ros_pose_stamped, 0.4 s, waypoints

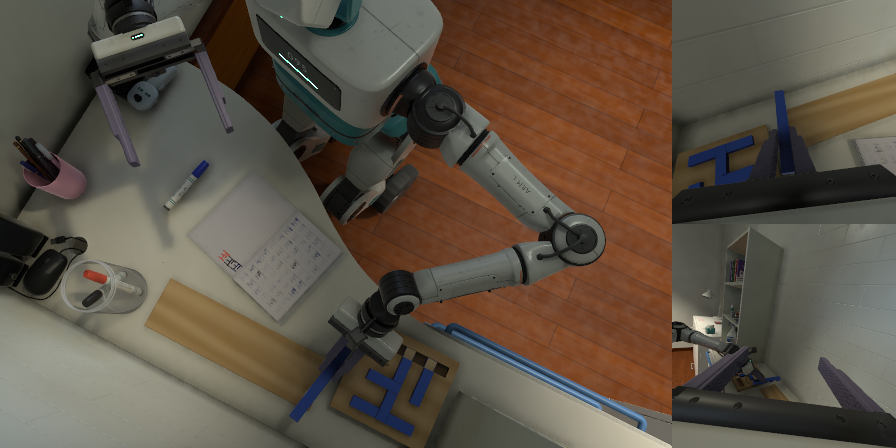R 396 22 433, 39 92 -9, 92 -39 7, 128. L 497 420 78, 70 6 -71, 9 -100 0, 21. Base. Camera 429 350 1104, -14 -12 -98, -69 72 1
right_pose: {position: {x: 0.3956, y: 0.0225, z: 0.4331}, orientation: {x: -0.602, y: -0.426, z: -0.576, w: 0.353}}
right_gripper: {position: 0.1280}
left_pose: {position: {x: 0.4975, y: 0.4196, z: 0.0784}, orientation: {x: -0.923, y: -0.040, z: -0.383, w: 0.018}}
left_gripper: {position: 0.0207}
base: {forward: 0.0000, left: 0.0000, turn_left: 0.000}

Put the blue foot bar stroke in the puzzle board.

right_pose: {position: {x: 0.3956, y: 0.0224, z: 0.4331}, orientation: {x: -0.602, y: -0.426, z: -0.576, w: 0.352}}
left_pose: {position: {x: 0.4682, y: 0.4363, z: 0.0803}, orientation: {x: -0.892, y: -0.241, z: -0.369, w: 0.098}}
left_gripper: {position: 0.0000}
base: {forward: -0.0003, left: 0.0000, turn_left: 0.000}
